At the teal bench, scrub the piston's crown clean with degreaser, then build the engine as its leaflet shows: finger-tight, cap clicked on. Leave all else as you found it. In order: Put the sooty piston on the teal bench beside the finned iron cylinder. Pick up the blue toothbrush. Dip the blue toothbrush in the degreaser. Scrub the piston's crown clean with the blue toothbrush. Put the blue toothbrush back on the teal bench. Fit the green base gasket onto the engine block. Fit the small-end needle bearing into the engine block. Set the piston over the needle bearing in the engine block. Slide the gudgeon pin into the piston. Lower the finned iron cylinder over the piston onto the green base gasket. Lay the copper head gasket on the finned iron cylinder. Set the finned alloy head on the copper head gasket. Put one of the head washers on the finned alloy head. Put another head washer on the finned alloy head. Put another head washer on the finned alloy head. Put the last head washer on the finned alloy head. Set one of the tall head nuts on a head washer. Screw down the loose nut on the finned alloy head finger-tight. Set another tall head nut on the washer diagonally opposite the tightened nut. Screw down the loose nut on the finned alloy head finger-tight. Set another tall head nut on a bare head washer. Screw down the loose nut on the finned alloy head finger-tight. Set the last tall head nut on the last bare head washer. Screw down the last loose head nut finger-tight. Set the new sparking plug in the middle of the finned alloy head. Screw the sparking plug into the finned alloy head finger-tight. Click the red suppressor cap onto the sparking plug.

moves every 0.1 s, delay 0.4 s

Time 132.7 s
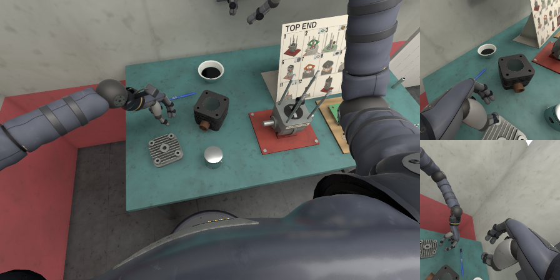C563 R516561359459591510412458522026t515527624i524567626m506568625r490540566l479539559e585592318 L462644346537590476476484404024t515473624i524434625m506434625r490460566l479461560e388580278 E484563

L463486469523518501500e483494445
L459487473525519503500e490501443
L458488476525519504500e495503447
L461490479523517505500e497498457
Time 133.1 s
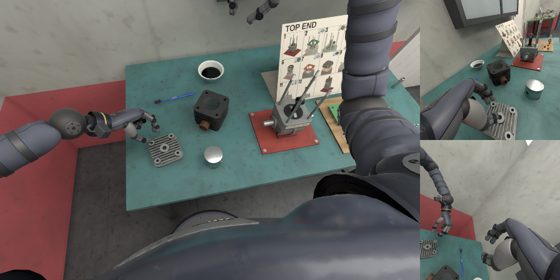C563 R516561359459591510412458522026t515527624i524567626m506568625r490540566l479539559e584592318 L450636327542590489452512413024t515473624i524434625m506434625r490460566l479461560e371576254 E484563

L469492484519513504500
L479495490513509502500
L488498495507505501500
hold
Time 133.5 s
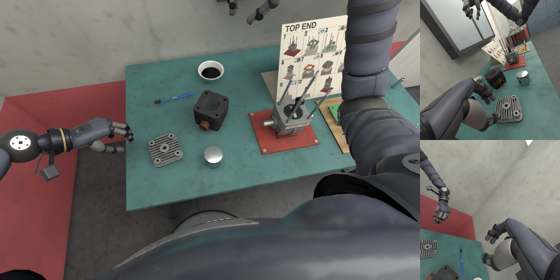C563 R516561359459591510412458522026t515527624i524567626m506568625r490540566l479539559e584592318 L433630316538592511430536438024t515473624i524434625m506434625r490460566l479461560e366575231 E484563

L498500500
L499500500
hold
R500498500 L500499500
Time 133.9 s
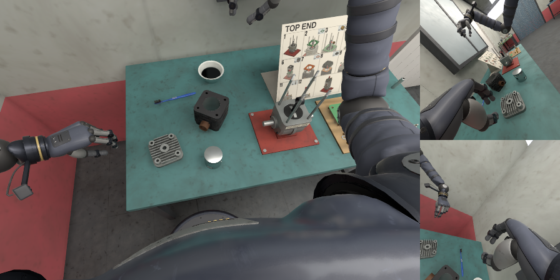C563 R516561359459591510412458522026t515527624i524567626m506568625r490540566l479539559e584592318 L425628312536591522422542453024t515473624i524434625m506434625r490460566l479461560e365573221 E484563

R500492500e500492500 L500492500e500492500
R500483500e500484499 L500483500e500482500
R501477499e500478499 L500478500e500477500
R501478499e500478499 L500478499e500478500
R500482500e500482499 L500482499e500481500
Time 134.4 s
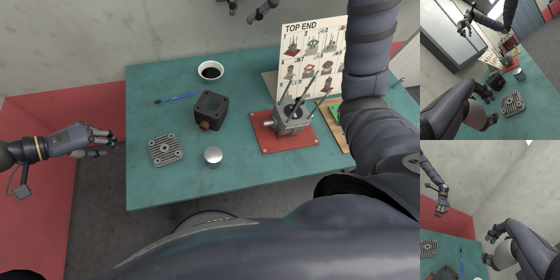C563 R516560359459591510412458522026t515527624i524567626m506568625r490540566l479539559e584592318 L425628312536591522423542453024t515473624i524434625m506434625r490460566l479461560e365573221 E484563

R500490500e500489500 L500490500e500489500
R500497500
hold
hold
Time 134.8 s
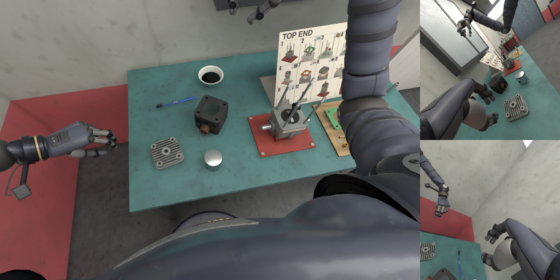C563 R516560359459591510412458522026t515527624i524567626m506568625r490540566l479539559e584592318 L425628312536591522423542453024t515473624i524434625m506434625r490460566l479461560e365573221 E484563

hold
hold
B500500504
B500500510
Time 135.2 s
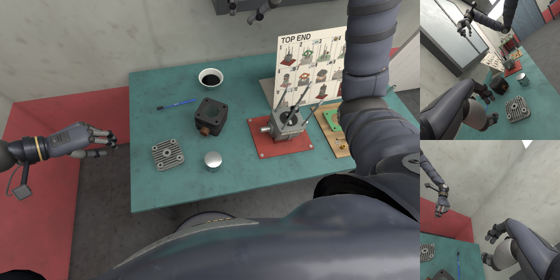C563 R516561359459591510412458522026t515527624i524567626m506568625r490540566l479539559e584592318 L425628312536591522423542453024t515473624i524434625m506434625r490460566l479461560e365573221 E484563

B500500518
B500500525
R498499500 B500500532
B500500539
R499500500 B500500545
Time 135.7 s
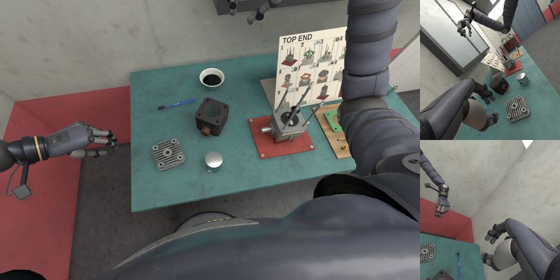C563 R516561359459591510412458522026t515527624i524567626m506568625r490540566l479539559e584592318 L425628312536591522422542453024t515473624i524434625m506434625r490460566l479461560e365573221 E484563

L499500499 B500500550
B500500555
B500500561
B500500566
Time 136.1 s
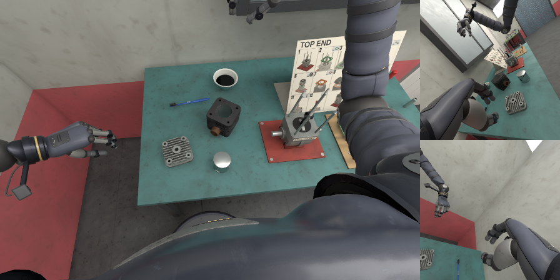C563 R516560359459591510412458522026t515527624i524567626m506568625r490540566l479539559e584592318 L425628312536591522422542453024t515473624i524434625m506434625r490460566l479461560e365573221 E484563

R499500499 B500500570
B500500574
R499499500 L500499499 B500500578
B500500580
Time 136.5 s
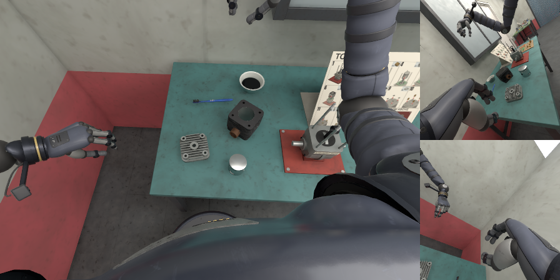C563 R516561359459591510412458522026t515527624i524567626m506568625r490540566l479539559e584592318 L425628312536591522422542453024t515473624i524434625m506434625r490460566l479461560e365572221 E484563

B500500582
B500500584
B500500586
R500500499 B500500586
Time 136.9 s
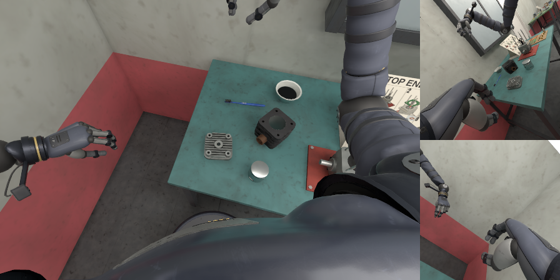C563 R515561359459591510412458522026t515527624i524567626m506568625r490540566l479539559e584592318 L425628312536591522423542453024t515473624i524434625m506434625r490460566l479461560e365572221 E484563

B500500586
B500500585
B500500584
L500500500 B500500582
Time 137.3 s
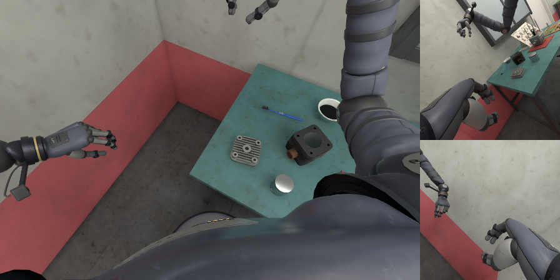C563 R515560359459591510412458522026t515527624i524567626m506568625r490540566l479539559e584592318 L425628312536591522423542453024t515473624i524434625m506434625r490460566l479461560e365572221 E484563

B500500580
B500500577
B500500574
B500500569
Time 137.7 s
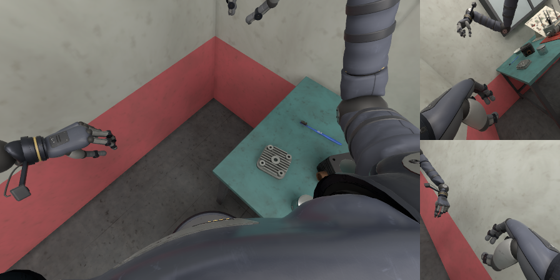C563 R515561359459591510412458522026t515527624i524567626m506568625r490540566l479539559e584592318 L425628312536591522423542453024t515473624i524434625m506434625r490460566l479461560e365572221 E484563

R501500500 B500500564
B500500559
B500500555
L501500500 B500500549
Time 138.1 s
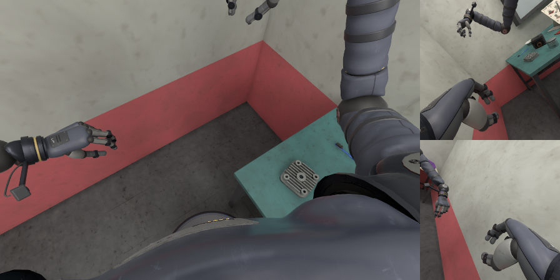C563 R515561359459591510412458522026t515527624i524567626m506568625r490540566l479539559e584592318 L425628312536591522423542453024t515473624i524434625m506434625r490460566l479461560e365572221 E484563

B500500542
R501500500 B500500536
R502500500 B500500530
B500500523
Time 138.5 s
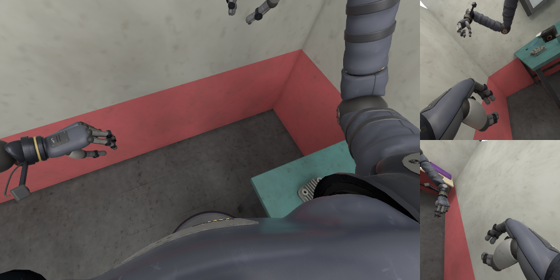C563 R515561359459591510412458522026t515527624i524567626m506568625r490540566l479539559e584592318 L425628312536591522423542453024t515473624i524434625m506434625r490460566l479461560e365572221 E484563

L501500501 B500500515
R501500500 B500500508
B498500503
B493500500
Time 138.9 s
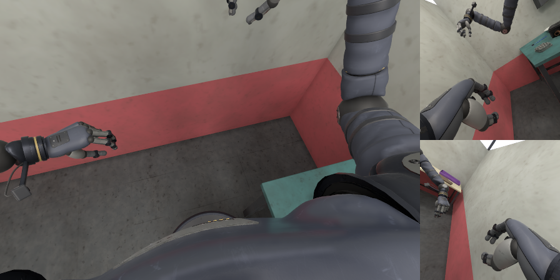C563 R516561359459591510412458522026t515527624i524567626m506568625r490540566l479539559e584592318 L425628312536591522423542453024t515473624i524434625m506434625r490460566l479461560e365572221 E484563

R501499499 B485500499
B476500499
L501498497 B467500500
B459500500
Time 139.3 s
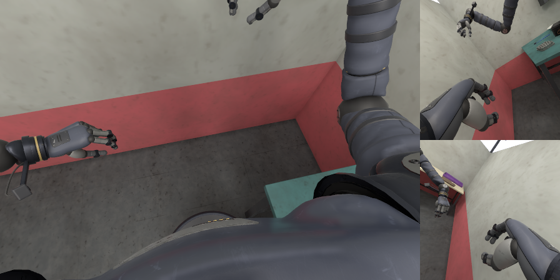C563 R516561359459591510412458522026t515527624i524567626m506568625r490540566l479539559e584592318 L425628312536591522423542453024t515473624i524434625m506434625r490460566l479461560e365573221 E484563

B452500499
B446500499
B441500499
B436500500
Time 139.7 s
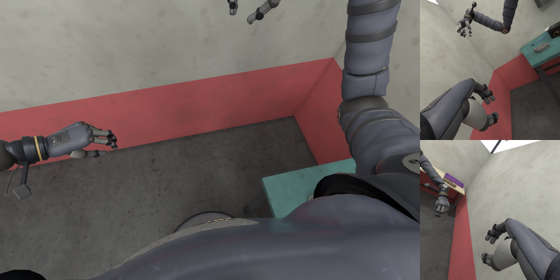C563 R516561359459591510412458522026t515527624i524567626m506568625r490540566l479539559e585592317 L425628312536591521423542453024t515473624i524434625m506434625r490460566l479461560e365573221 E484563

B433500499
B430500499
B429500499
B429500500
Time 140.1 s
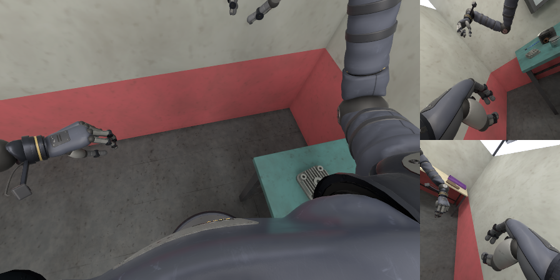C563 R516561359459591510412458522026t515527624i524567626m506568625r490540566l479539559e584592317 L425628312536591522423542453024t515473624i524434625m506434625r490460566l479461560e365573221 E484563

B430500500
B431500499
B434500499
R500500500 B439500499
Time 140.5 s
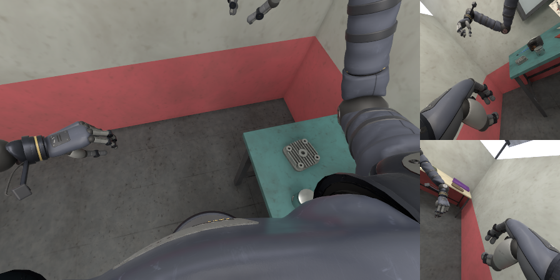C563 R516560359459591510412458522026t515527624i524567626m506568625r490540566l479539559e584592318 L425628312536591522423542453024t515473624i524434625m506434625r490460566l479461560e365573221 E484563

B445500500
B450500500
R499501502500500500500 B457500500
B465500499
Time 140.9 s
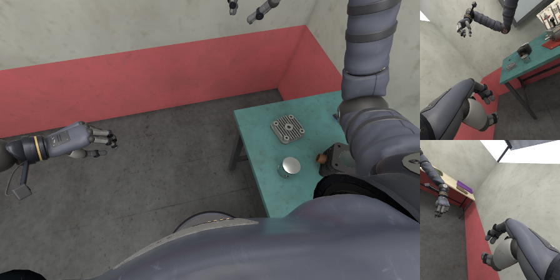C563 R516560360459591510412458522026t515527624i524567626m506568625r490540566l479539559e584592318 L425628313536591522423542453024t515473624i524434625m506434625r490460566l479461560e365573222 E484563

B473500499
B481500500
B490500500
B497500499
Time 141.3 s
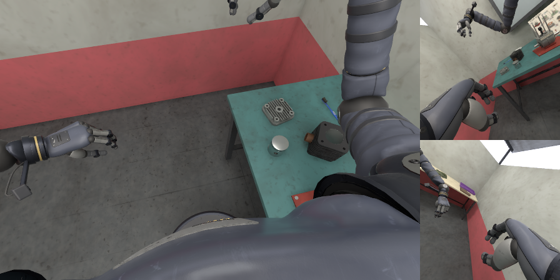C563 R516560359459591510412458522026t515527624i524567626m506568625r490540566l479539559e584592318 L425628313536591522423542453024t515473624i524434625m506434625r490460566l479461560e365573222 E484563

B500500494
B500500486
R501500500 B500500478
B500500471
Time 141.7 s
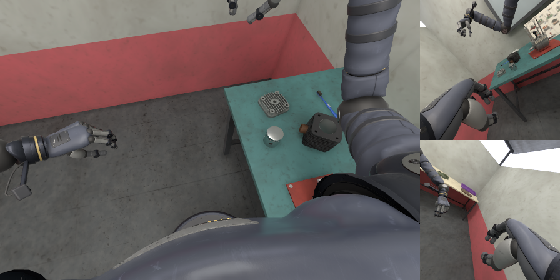C563 R516560359459591510412458522026t515527624i524567626m506568625r490540566l479539559e584592318 L425628313536591522423542453024t515473624i524434625m506434625r490460566l479461560e365573222 E484563

B500500465
R501500501 L501500501 B500500458
B500500452
R501500500 B500500446
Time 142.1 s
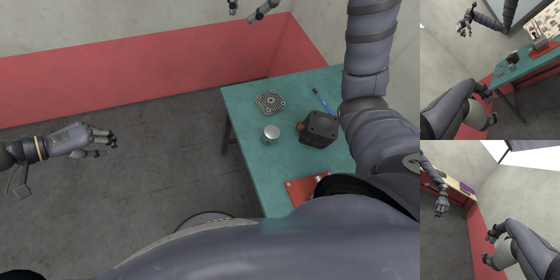C563 R516561359459591510412458522026t515527624i524567626m506568625r490540566l479539559e585592318 L425628312536591522423542453024t515473624i524434625m506434625r490460566l479461560e365572221 E484563

B500500440
B500500435
R501500499 B500500431
B500500427
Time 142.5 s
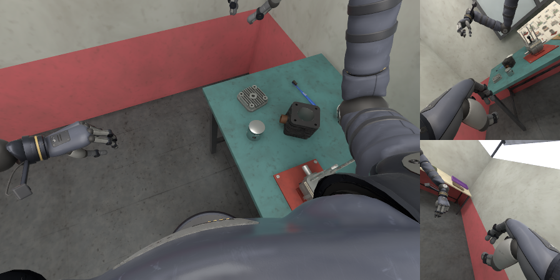C563 R516560359459591510412458522026t515527624i524567626m506568625r490540566l479539559e585592318 L425628313536591522423542453024t515473624i524434625m506434625r490460566l479461560e365573221 E484563

L501500500 B500500423
R501500500 L501500500 B500500420
B500500417
B500500416
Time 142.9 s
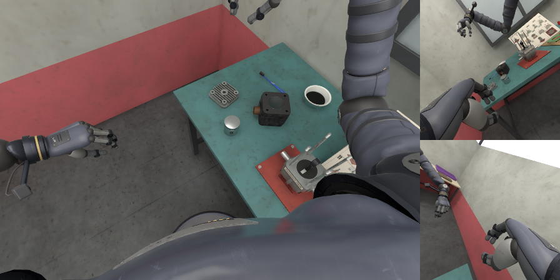C563 R516561359459591510412458522026t515527624i524567626m506568625r490540566l479539559e585592318 L425628313536591522423542453024t515473624i524434625m506434625r490460566l479461560e365573221 E484563

B500500415
B500500414
B500500414
R500500499500501500500 B500500415
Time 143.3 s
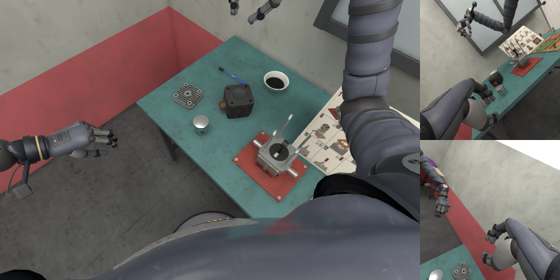C563 R517561359459591510412458522026t515527624i524567626m506568625r490540566l479539559e585592317 L426628313536591522423542453024t515473624i524434625m506434625r490460566l479461560e365573222 E484563

B500500417
B500500419
B500500421
B500500424
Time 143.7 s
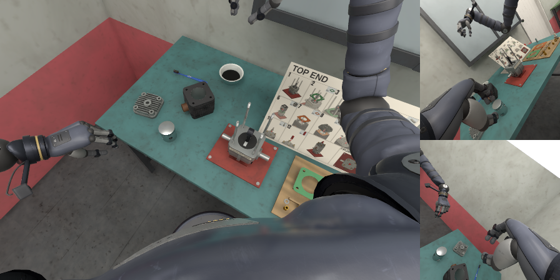C563 R517561359459591510412458522026t515527624i524567626m506568625r490540566l479539559e585592317 L426628313536591522423542453024t515473624i524434625m506434625r490460566l479461560e365573222 E484563

B500500429
B500500434
B500500438
R499499500 B500500443
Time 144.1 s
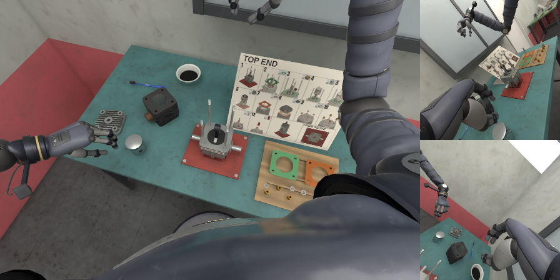C563 R517561359459591510412458523026t515527624i524567626m506568625r490540566l479539559e585593317 L426628313536591522422542453024t515473624i524434625m506434625r490460566l479461560e365573222 E484563

B500500449
B500500456
L499500499 B500500462
B500500469
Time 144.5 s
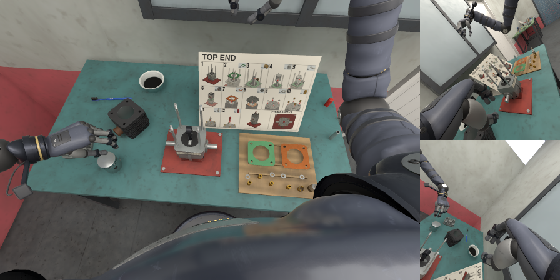C563 R517561359459591510412458523026t515527624i524567626m506568625r490540566l479539559e585593317 L426628313536591522422542453024t515473624i524434625m506434625r490460566l479461560e365573222 E484563

R499500500500499500500 B500500476
B500500483
R498500500 L499500500 B500500490
hold
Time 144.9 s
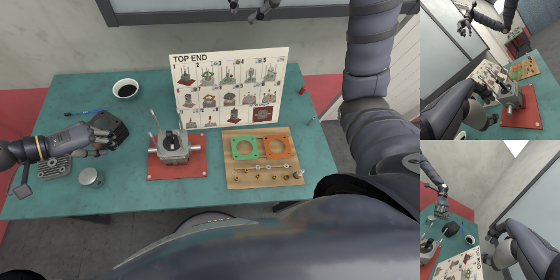C563 R516560359459591510412458523026t515527624i524567626m506568625r490540566l479539559e585592317 L425628313536591522422542453024t515473624i524434625m506434625r490460566l479461560e365573221 E484563

hold
hold
hold
hold
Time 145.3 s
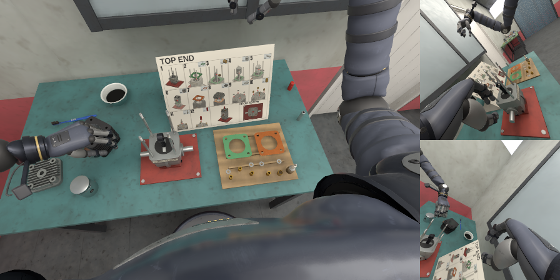C563 R516561359459591510412458522026t515527624i524567626m506568625r490540566l479539559e584592318 L425628312536591522422542453024t515473624i524434625m506434625r490460566l479461560e365573221 E484563

Li500499500
Lt499507502i499491502m499506495
Lt500520502i497477502m499518481
Lt500532500i495468500m499523462
Lt501531497i495471496m500513460
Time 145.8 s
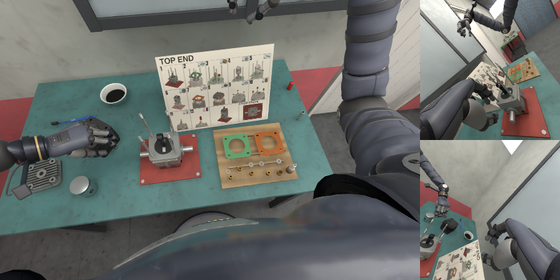C563 R516561359459591510412458522026t515527624i524567626m506568625r490540566l479539559e584592318 L425628313536591522423542453024t515473624i524434625m506434625r490460566l479461560e365573221 E484563

Li497484496m501504472
Lt500509498i496494498m501501490
Lm500500495
hold
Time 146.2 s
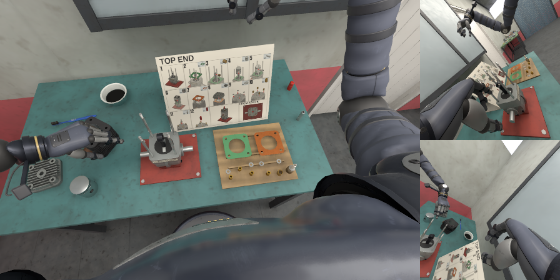C563 R516560359459591510412458522026t515527624i524567626m506568625r490540566l479539559e584592318 L425628313536591522423542453053t515498626i520405627m505456594r490460566l479461560e365573221 E484563

Lm500499498
R501509498500499499500t500498500i500501500m500501500 Lt500494501i500510501
R505531494500497496500 Lt500489501i500516501
R509550490500495493500 Lt500487501i500515501
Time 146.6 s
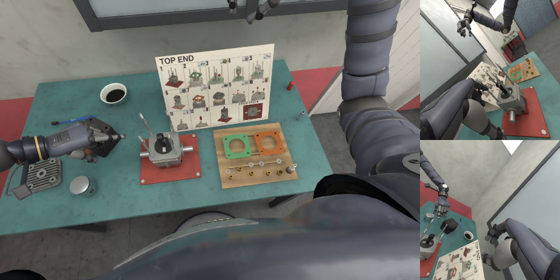C563 R516561359459591510412458522026t515527624i524567626m506568625r490540566l479539559e584592318 L425628313536591522423542453071t515512623i515395624m506457575r490460566l479461560e365573221 E484563

R511558489500494492500 Lt500487500i500513500
R511559489500494492500 Lt500488500i500513500
R510559489500494492500e509520469 Lt500487500i500512500
R509558489500494492500e507518469 Lt500488500i500512500
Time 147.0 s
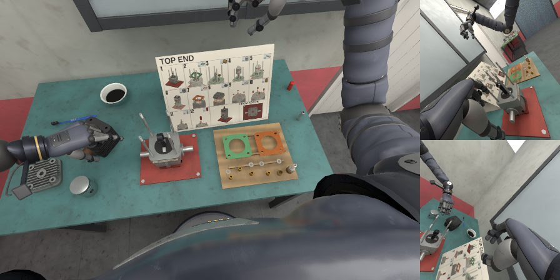C563 R517569358462592509410461519028t515525624i524568626m506568625r490540566l479539559e586595315 L425628313536591522423542453056t515504624i515408625m506456574r490460566l479461560e365573221 E484563

R509558489500494492500e508514470 Lt500489500i500512500
R510558489500494492500e508511472 Lt500491500i500512500
R510559488500494492500 Lt500491500i500512500
R510559489500494492500 Lt500490500
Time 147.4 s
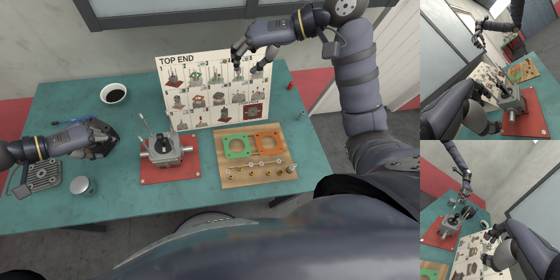C563 R522595353472596506405472511028t515525624i524568626m506568625r490540566l479539559e591604301 L425628313536591522423542453033t515488624i515424625m506456574r490460566l479461560e365573221 E484563

R510559489500494492500 Lt500489500i500506500
R510558489500495492500 Lt500489500
R510558488500495492500 Lt501493498i502510497m500500499r500500499l500500499
R510558489500494492500e498507484 Lt500499500i500501500m501500500r500499500l501500500
